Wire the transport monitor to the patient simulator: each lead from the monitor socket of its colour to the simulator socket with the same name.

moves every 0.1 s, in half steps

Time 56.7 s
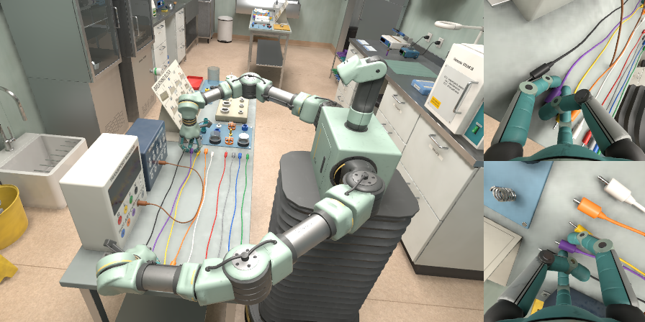C535 R455688532501599514494514401030t500528602i520505646m481508647e518616552 L446687384504572570505430572020t500471603i512493647m489496646e513631337

Ri510505499m493504501 Li505501500m497495499
Ri505502501m496501502 Li501499500m498497501
Ri500500503m502498502 Li498499500
Ri496497502m506496502 Li498499500m500500501
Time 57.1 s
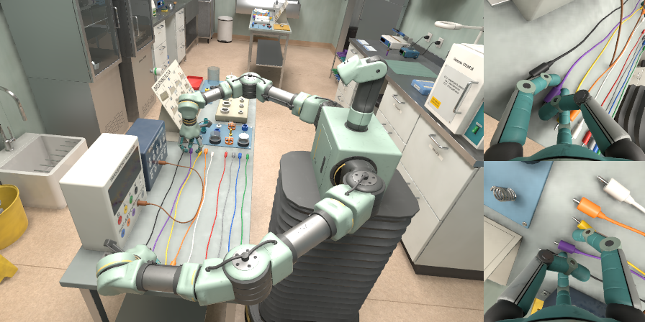C535 R455688531501599514494514401037t500529602i526507647m478509648e518616552 L446687383504572570505430572025t500471603i515493647m486492646e513631337

Ri495497501m510494501
Rm512494500
Rm511496498
Rm505500497
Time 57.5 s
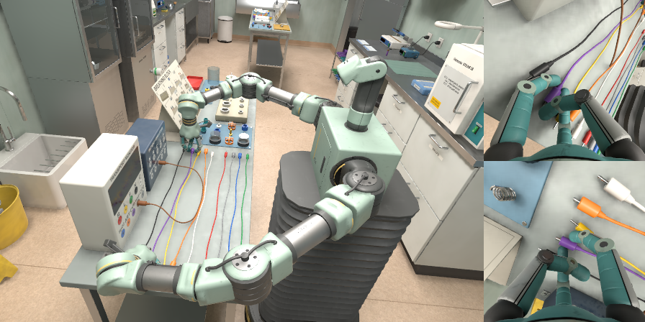C535 R455688531501599514494514401024t500528603i522505648m491503648e518616552 L446687383504572570504430572024t500471603i514492647m486492646e513631337

Ri499500500m495506498
Ri499500499m488509499
Ri498500499m486508499
Rm493502501
